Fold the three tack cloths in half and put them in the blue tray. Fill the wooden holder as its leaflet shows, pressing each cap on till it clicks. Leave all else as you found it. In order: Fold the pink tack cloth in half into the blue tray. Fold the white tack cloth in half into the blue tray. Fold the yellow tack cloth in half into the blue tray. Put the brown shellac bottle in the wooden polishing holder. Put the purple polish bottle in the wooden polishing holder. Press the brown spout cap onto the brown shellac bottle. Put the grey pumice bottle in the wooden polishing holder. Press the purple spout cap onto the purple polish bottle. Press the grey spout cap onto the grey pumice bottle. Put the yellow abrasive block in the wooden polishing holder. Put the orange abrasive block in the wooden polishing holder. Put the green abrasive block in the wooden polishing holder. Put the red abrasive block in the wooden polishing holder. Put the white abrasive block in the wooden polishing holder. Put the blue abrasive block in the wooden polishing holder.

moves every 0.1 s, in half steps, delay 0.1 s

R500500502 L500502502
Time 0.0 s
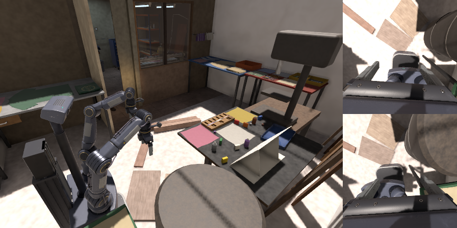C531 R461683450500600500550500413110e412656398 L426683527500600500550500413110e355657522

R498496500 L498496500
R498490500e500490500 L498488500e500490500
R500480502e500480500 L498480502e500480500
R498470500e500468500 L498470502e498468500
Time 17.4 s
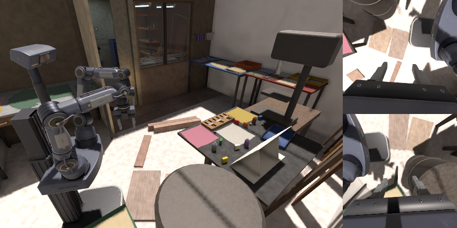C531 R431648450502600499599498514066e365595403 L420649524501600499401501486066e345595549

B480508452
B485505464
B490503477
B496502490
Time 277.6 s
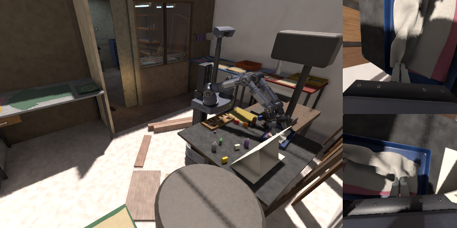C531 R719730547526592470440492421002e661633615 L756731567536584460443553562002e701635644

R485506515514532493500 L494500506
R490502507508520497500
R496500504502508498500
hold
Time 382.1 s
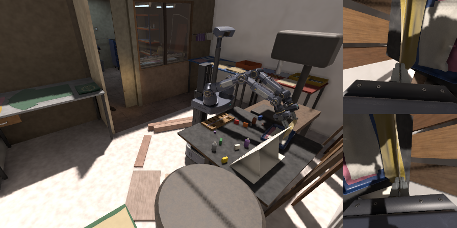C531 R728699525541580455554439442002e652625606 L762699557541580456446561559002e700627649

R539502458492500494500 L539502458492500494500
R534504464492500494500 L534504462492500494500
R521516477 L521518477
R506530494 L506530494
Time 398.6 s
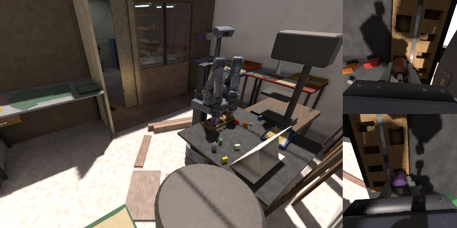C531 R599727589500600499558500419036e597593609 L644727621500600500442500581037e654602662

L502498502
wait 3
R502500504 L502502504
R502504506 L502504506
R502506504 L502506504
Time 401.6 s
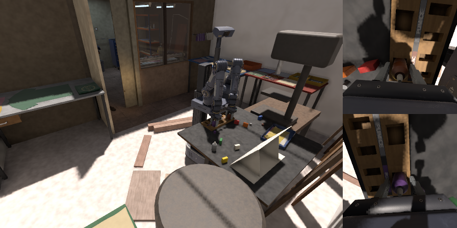C531 R600733589500600499558500419052e599597601 L645733621500600500442500581053e653606658

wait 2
R500470502 L500470502
R500440502 L500442502
R502424504 L500424504
R502430504 L502430504
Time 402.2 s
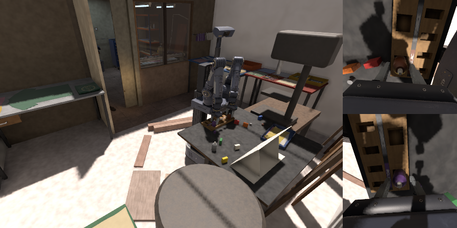C531 R600725589500600499558499419052e597592609 L645726621500600500442500581053e654602662

R500440496e456476569 L508438498e512472541
R497450486500502500500e459486548 L520450495e516480531
R492472465 L541472488e525490512
R487490445500502500503 L563490482500498500497
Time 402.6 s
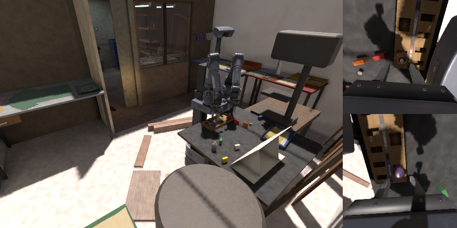C531 R599714586500600499558499418052e587587623 L649713620500600500442500581053e659596671

R484498431 L578498477500496500500
R484498427500502500500 L584500475
R483498423500504500500 L588500475500498500500
R483498423 L588500475500496500500
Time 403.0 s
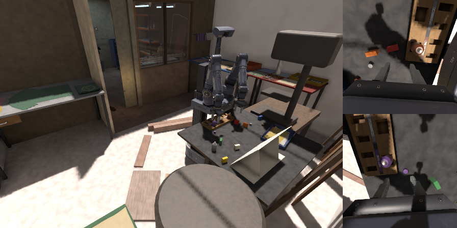C531 R596713570500600500556500417055e592590614 L666713615500600500440500580050e669597668

R483498419498502500500 L592498474500496500497
R483498417498502500500 L594498474498498500495
R481498413498504500500e525530445 L596498472498498500500
R479498413500504500503e525534445 L596500472500496500500
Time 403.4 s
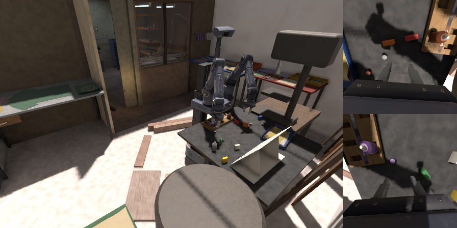C531 R592713552500600500554500416055e596595604 L685713609499600500438500579045e680600665

R481498417 L594500472500496498500
R481498417498504500500 L596498472500496498497e537526480
R481496417498504500500 L594498472e537528480
R481496419498504500503 L590500473498496500500
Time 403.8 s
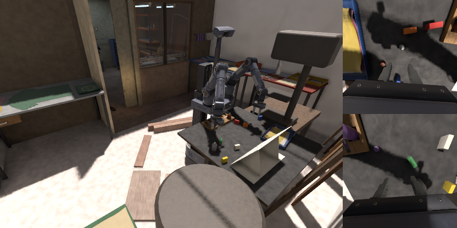C531 R589713536500600500552500415058e599601595 L703713603500600500437500577042e686604662

R485498425 L584508477
R485498425500502500500 L577516479
R484500429500502500500 L549540485500498500500
R484504437 L522560493
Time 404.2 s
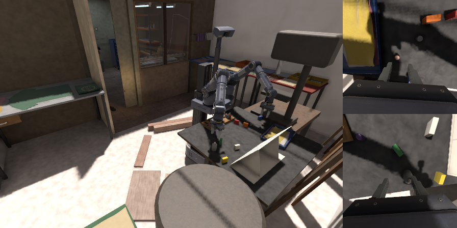C531 R585713518500600500551500414060e599613583 L720718597500600500435500576042e696614657

R489518457498502500500 L506566500
R493530476 L502560504
R498524492 L500538502
R500508500 L500512502
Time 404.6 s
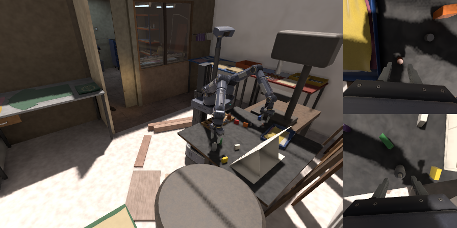C531 R583718511500600500550500413060e599619578 L721729597500600500435500576042e698619653

hold
hold
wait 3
R502496504
hold
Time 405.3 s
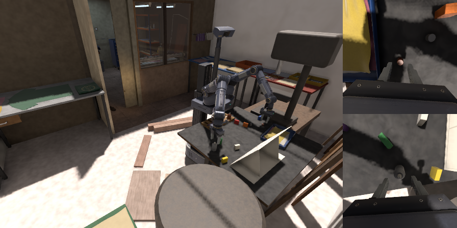C531 R583719511500600500550499413060e599620577 L721730597500600500435500576042e699620653

hold
hold
R500520502500500500497 L500512504500500500497
R502540504500500500495 L500526504
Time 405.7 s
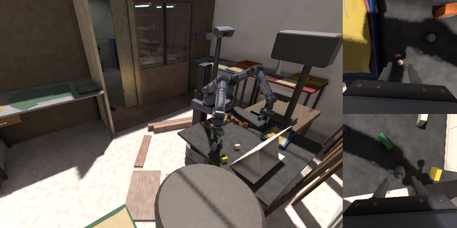C531 R583720511500600500550499413060e599620577 L721731597500600500435500576042e699620652

R502546504e511528483 L500530504
R502538502 L500524502500500500497
R502534504 L500522504
R500532504500500500497 L500520504
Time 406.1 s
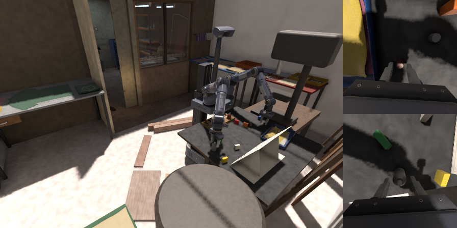C531 R584728511500600500550500413055e600624575 L721736597500600500435500576036e699623651

R500532504 L500518504
R500528502 L502518504
R500516502
R502504502 L500502502
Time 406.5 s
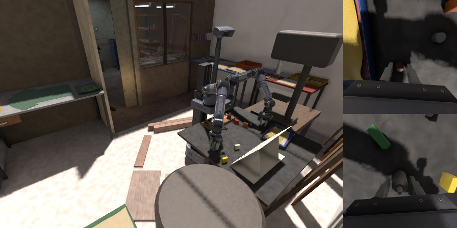C531 R584735512500600500550500413052e600628572 L721740598500600500435500576036e700626649

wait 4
L500498504
hold
hold
hold
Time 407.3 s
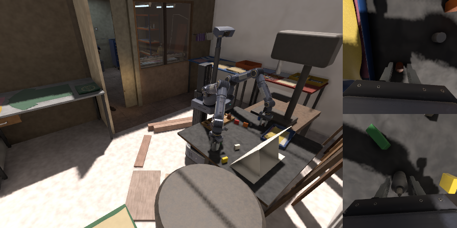C531 R584735512500600500550500413052e600628572 L721740598500600500435500576036e700626649

R500498502498500500494 L500500504498500500494
hold
hold
L500498502
L500498502500500500494
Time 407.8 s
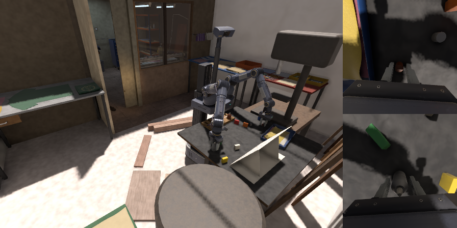C531 R584735511500600499550499413052e600628572 L721740598500600500435500576030e700626649

R500498504500500500494
L500498502500500500494
R500498502500500500494
L500500502500500500494
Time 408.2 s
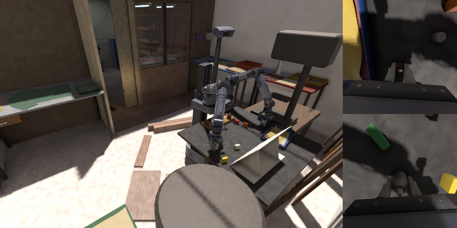C531 R584735512500600499550499413040e600628572 L721740598500600500435500576020e700626649

R500498502500500500494
hold
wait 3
R500474504 L502488502
R500450504 L502476502
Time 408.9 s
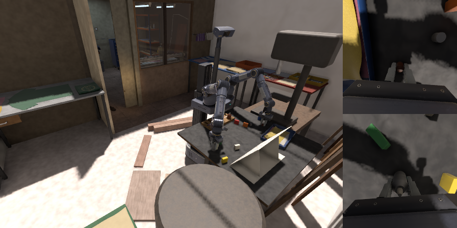C531 R584735511500600500550499413036e600628572 L721740598500600500435500576020e700626649

R500432502 L500466504
R500430504 L498464504e488482507
R504428506 L500462502
R507428516 L500462502
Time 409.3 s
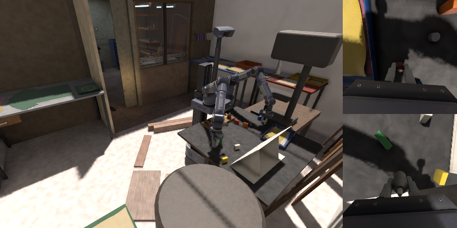C531 R584724512500600499550499413036e599622576 L721734598500600500435500576020e699622651

R514440537e512454537 L502460504
R522456557 L500460504
R529474574500498500500 L500456504
R531488580500496502500 L498456504
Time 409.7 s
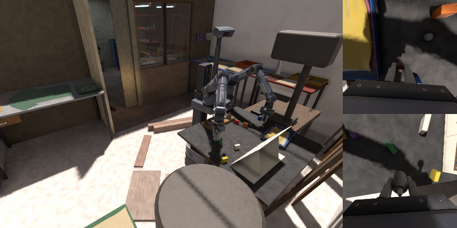C531 R587711520500600499550499413036e601608587 L721725598500600500435500576020e697616655

R533496584 L490458507
R535496584502498500500 L479464513500502500500
R535498586502498500500 L471468516
R537498588500496500500e503464550 L465474518
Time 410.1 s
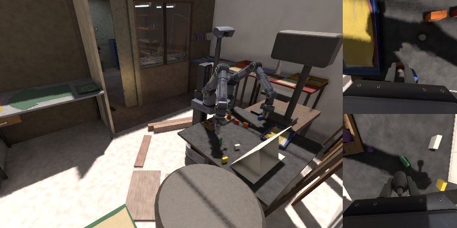C531 R593710535500600499551500414036e601601596 L719718599500600500435500576020e696612658

R536498592e501466554 L463482522
R536498590500498500500e495470552 L460486524500502500500
R536498590e491474552 L458492523
R536498590500496500500e491474550 L457492521
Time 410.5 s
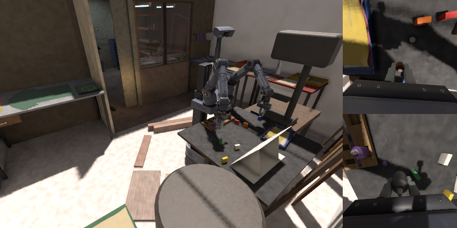C531 R602710556500600499553499415036e599592610 L710714603500600500436500577020e690606662

R536498590e491478548 L456498523
R537498588e489482547 L458498523500502500500
R535498586502498500500e489484545 L459500521
R535498588502496500500e489486543 L459498521
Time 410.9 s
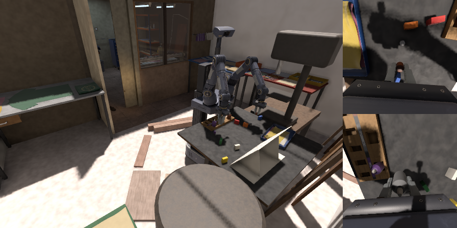C531 R609710574500600499555499416036e597588620 L701713608500600500437500577020e686602665

R533498584e489486541 L461498522500502502500
R533498582500498500500e492490540 L463498522
R533498580e496490538 L463500522500502500500
R529502578500498500500e502492534 L463498520
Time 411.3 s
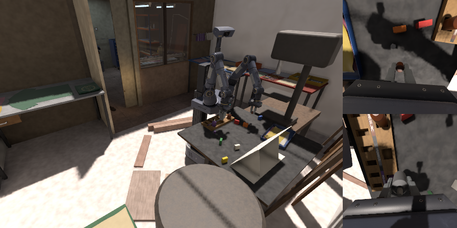C531 R617710591500600499556500417036e595585629 L693713612500600500437500578020e682600667

R528514572500496498500e521496523 L463498520
R524526562e540502508 L465498518
R516544539e561512480 L467500518500502500500
R507556516502500500500 L469500516
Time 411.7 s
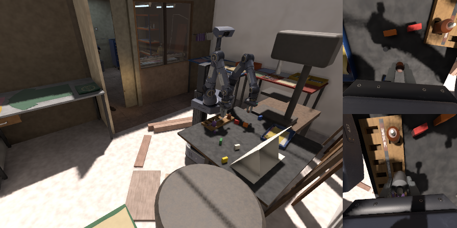C531 R622715605500600499558499418036e603586631 L686713615500600500438500578020e678597669

R502560504 L473500514
R500554500 L475500512
R498534502 L483500511
hold
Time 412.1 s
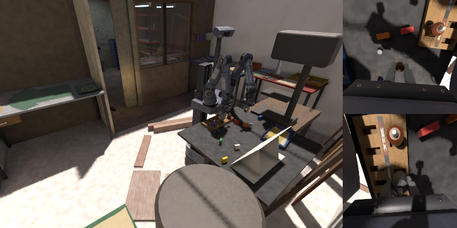C531 R622727606500600500558500418036e614592619 L680714618500600500439500579020e676596670

hold
hold
hold
hold
hold
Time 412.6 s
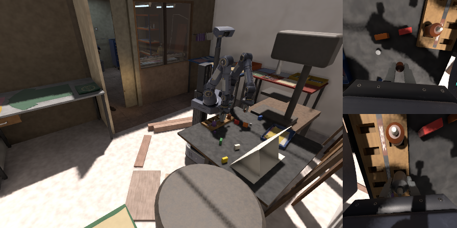C531 R622727606500600500558500418036e614592619 L680714618500600500439500579020e676596670

R498500502
hold
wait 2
R500500500
R500504500
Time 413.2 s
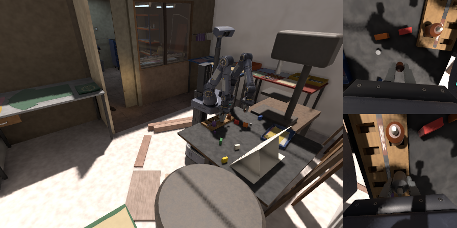C531 R622727606500600500558500418036e614592618 L680714618500600500439500579020e676596670

R500506500
R500506502
R500506502
R500508502
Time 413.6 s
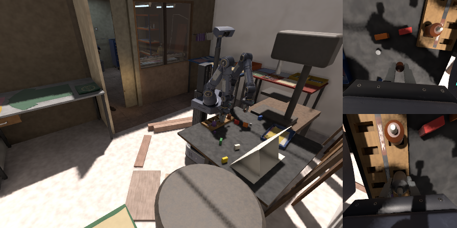C531 R622729605500600500558500418036e616593616 L680714618500600500439500579020e676596670

R500510502
R500510502
R500510502
R500510502
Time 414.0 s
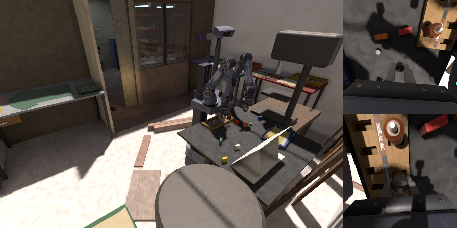C531 R622731605500600500558500418036e618595613 L680714618500600500439500579020e676596670

R500510502
R500508502
R500504502
hold
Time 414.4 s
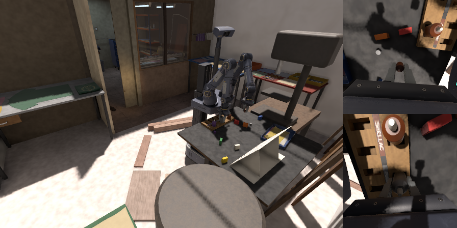C531 R622733605500600500558500418036e619596611 L680714618500600500439500579020e676596670

hold
R498500502500500500516
hold
hold
hold
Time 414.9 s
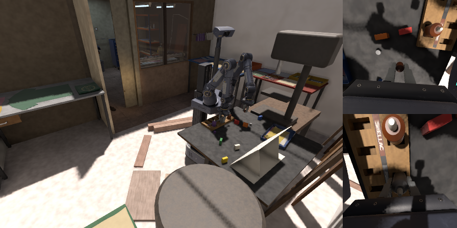C531 R622733605500600500558500419041e619597611 L680714618500600500439500579020e676596670

R500500502
hold
hold
hold
R500466500
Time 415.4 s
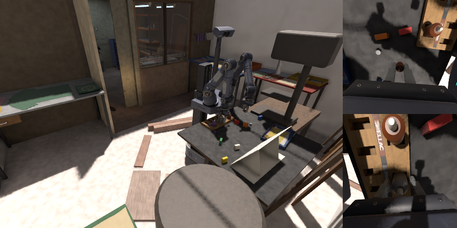C531 R622733605500600500558500419052e619597611 L680714618500600500439500579020e676596670

R500434500
R500418504
R498424502
R497442488500508500500e446476559
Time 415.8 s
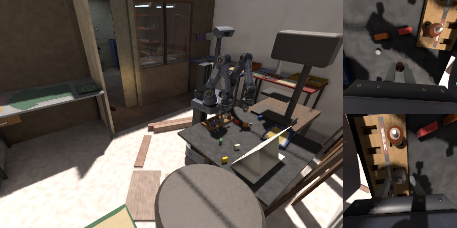C531 R622719605500600500558500419052e606587627 L680714618500600500439500579020e676596670

R492458471500518500497e466488532
R489478453500528502500e492500502
R486492439498534502500e509506479
R482500431498538500500e520510469
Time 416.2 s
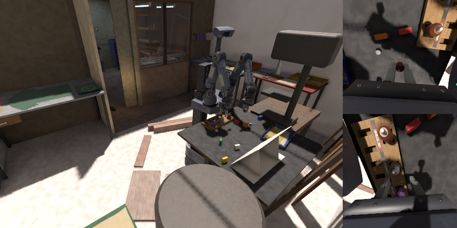C531 R620714596500600500542500409051e602586629 L680714618500600500439500579020e676596670

R480498429500540500495 L498498502
R482498429500540500500 L486496503
R484498435498538500500 L472494506500502500500
R485500443498534500500 L457494507
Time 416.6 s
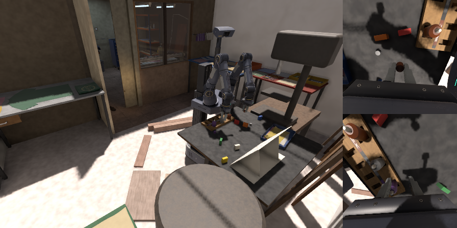C531 R617714581500600500515500401046e606589622 L677713618500600500439500579020e675596671

R485502451500528500497 L451496507
R478502467500528500500 L447498507500502500500
R467500480498528500500 L443500509
R459498485498532500500 L439500510
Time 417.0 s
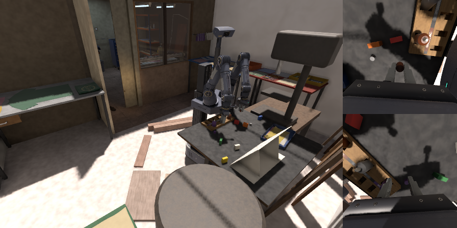C531 R613714573500600500496500400043e608590618 L668713619500600500440500580020e671595671

R453498485500534500496 L441498510500502502500
R451502483500536500500 L441498508e464498502
R451510483500536500500 L443500507500502500500e462500502
R457532487500530500500 L445500507
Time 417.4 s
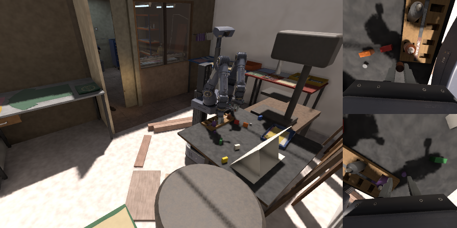C531 R602715569500600500468500405039e606592613 L654713621500600500441500581020e661595671

R467554490500524500500 L449500507500502500500
R482566495e514538435 L461506508
R494566500 L472514506
R500542504498500500500 L486512505
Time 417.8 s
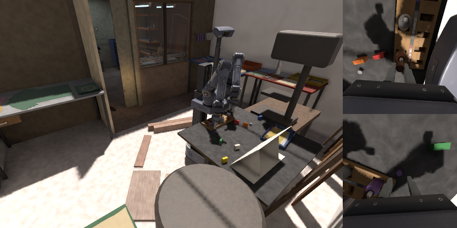C531 R597728567500600500459500409039e608599601 L646715622500600500442500581020e657596671

hold
R502498504
hold
hold
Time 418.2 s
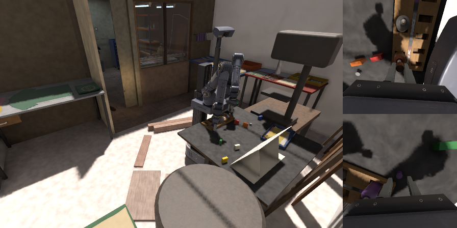C531 R597730567500600499458500409039e608600599 L645715622500600500442500581020e656596670

hold
R500504502 L500502502498500500490
R500512502500500500497 L500504500
R500516502 L502506500
R502514502 L502506500
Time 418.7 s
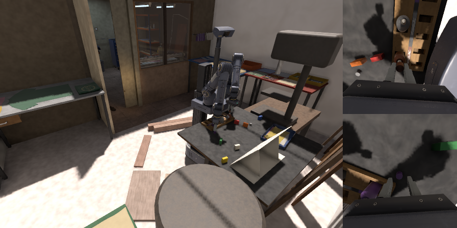C531 R597731567500600500458500409039e608601598 L645716622500600500442500581020e656596670

R502514502 L500508502
R502514502 L500508502
R500514502 L500508502
R500514504 L500508502
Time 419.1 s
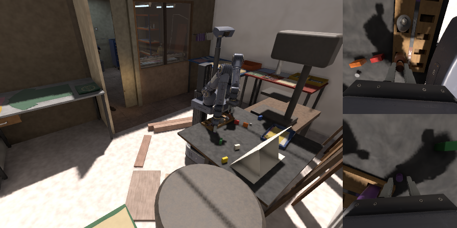C531 R598735567500600500458500409036e608604594 L645718621500600499442500581020e656597669

R500514502 L500508502
R500514502502500500500 L500508502
R502514502 L502510502
R502512504 L502510504
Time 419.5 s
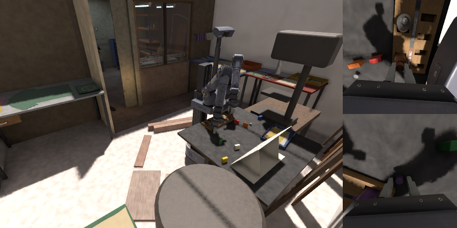C531 R598738567500600500458500409036e607606592 L645719621500600499442500581020e655598668

R502508504
hold
hold
hold
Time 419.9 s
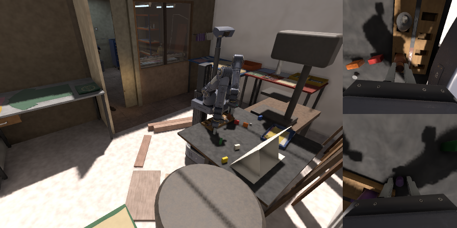C531 R598740568500600501458501409036e607607590 L645721621500600500442500581020e655599667

R500498502500502500464 L500500502
L500502502
L500504502
hold
R500498502 L500506502
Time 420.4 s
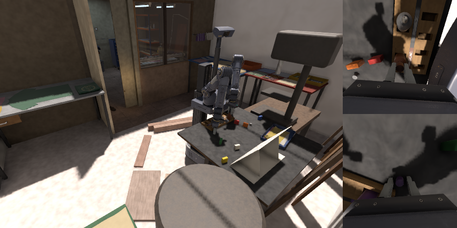C531 R598740568500600501457501410024e607607590 L645721621500600499442500581020e655599666

L500508502
L500510502
hold
hold
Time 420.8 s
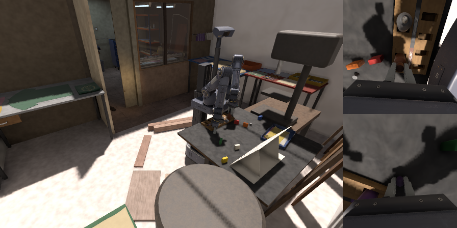C531 R598740568500600501457501409019e607607590 L645721621500600499442501581020e655599666

L500512502
L500514502
hold
L502514504
L502514504
